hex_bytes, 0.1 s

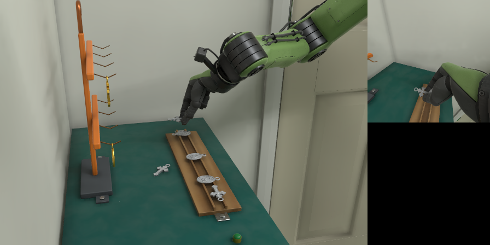R 2 355 851, -44 90 -6, -18 -2 98, 2, tips 16 33 125, 16 56 126, 6 45 64, -10 42 57. Camera 438, 0 40 92, 100 0 0

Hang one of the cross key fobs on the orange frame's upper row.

8AD7FE7AC8168C8856FEA800800800800800800800800800800800800
